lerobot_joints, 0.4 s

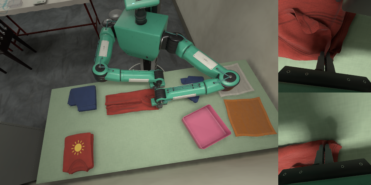R joints 92 -16 -101 98 -90 79 -95, 325 215 16, 0 -1 -100, -48 88 -1, 4. L joints 98 61 -111 126 84 -76 -86, 453 270 16, 1 -1 -100, -47 88 -1, 4. Torso joints 480. Base. Camera 759 294 947, -36 -20 -91, -35 93 -6
{"right_j1.pos": 91.9, "right_j2.pos": -15.6, "right_j3.pos": -100.8, "right_j4.pos": 98.4, "right_j5.pos": -89.9, "right_j6.pos": 79.2, "right_j7.pos": -94.6, "right_grip.pos": 3, "left_j1.pos": 98.2, "left_j2.pos": 60.6, "left_j3.pos": -110.8, "left_j4.pos": 126.4, "left_j5.pos": 84.4, "left_j6.pos": -76.1, "left_j7.pos": -86.2, "left_grip.pos": 3, "t1.pos": 480.1, "forward.pos": 0.0, "left.pos": 0.0, "turn_left.pos": 0.0}

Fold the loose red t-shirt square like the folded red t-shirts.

{"right_j1.pos": 93.2, "right_j2.pos": -13.4, "right_j3.pos": -98.4, "right_j4.pos": 100.5, "right_j5.pos": -88.7, "right_j6.pos": 79.5, "right_j7.pos": -94.9, "right_grip.pos": 0, "left_j1.pos": 100.2, "left_j2.pos": 59.2, "left_j3.pos": -109.1, "left_j4.pos": 125.9, "left_j5.pos": 88.0, "left_j6.pos": -79.6, "left_j7.pos": -86.0, "left_grip.pos": 0, "t1.pos": 479.9, "forward.pos": 0.0, "left.pos": -0.2, "turn_left.pos": 0.0}
